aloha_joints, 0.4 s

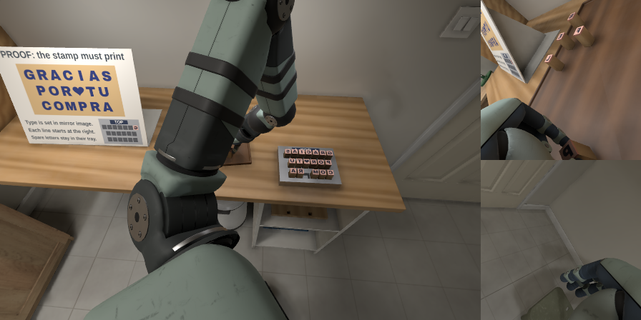R joints 170 65 38 136 82 1 -11, 398 -340 203, 0 0 -100, 94 -35 0, 81, tips 13 -10 103, 18 89 104, 3 90 105, -11 90 102. L joints 140 19 -11 127 45 -19 98, 286 442 41, 0 1 -100, 64 -77 0, 5, tips 13 -25 104, 13 -50 105, 5 -37 60, -8 -34 53. Torso joints 717. Base. Head 58 54. Camera 92 61 580, 31 49 -81, 85 -53 0
[2.451, 0.333, -0.191, 2.212, 0.784, -0.328, 1.713, 0.07, 0.013, -0.025, 0.104, 0.013, -0.050, 0.105, 0.005, -0.037, 0.060, -0.008, -0.034, 0.053, 2.962, 1.141, 0.667, 2.372, 1.427, 0.016, -0.184, 1.00, 0.013, -0.010, 0.103, 0.018, 0.089, 0.104, 0.003, 0.090, 0.105, -0.011, 0.090, 0.102, 0.717, 0.000, 0.000, 0.000, 1.013, 0.949]

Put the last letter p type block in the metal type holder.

[2.611, 0.277, -0.220, 2.244, 0.814, -0.434, 1.629, 0.00, 0.014, -0.040, 0.099, 0.015, -0.037, 0.101, 0.005, -0.037, 0.056, -0.008, -0.034, 0.050, 2.963, 1.141, 0.667, 2.373, 1.427, 0.016, -0.184, 1.00, 0.013, -0.010, 0.103, 0.018, 0.089, 0.104, 0.003, 0.090, 0.105, -0.011, 0.090, 0.102, 0.717, 0.000, 0.000, 0.000, 1.011, 0.949]
